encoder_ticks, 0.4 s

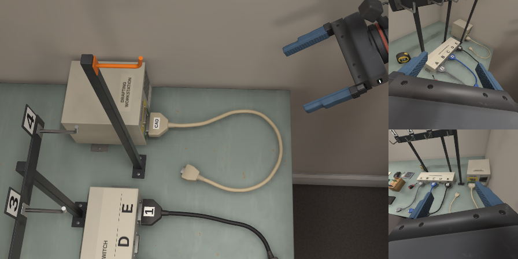R joints 147 -5 105 137 98 94 -142, 472 -572 1101, 88 20 -42, 24 -97 3, 96. L joints 63 38 -45 124 -103 57 8, 689 -22 1068, 34 -86 -38, -93 -37 1, 110. Torso joints 503. Camera 612 -192 1807, 4 -38 -92, -100 0 -5
3724,1992,3238,3611,3164,3115,435,96,2763,2475,1539,3457,876,2698,2140,110,503

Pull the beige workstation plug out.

3623,1909,3329,3602,3324,2983,500,86,2762,2476,1540,3459,875,2698,2141,110,503
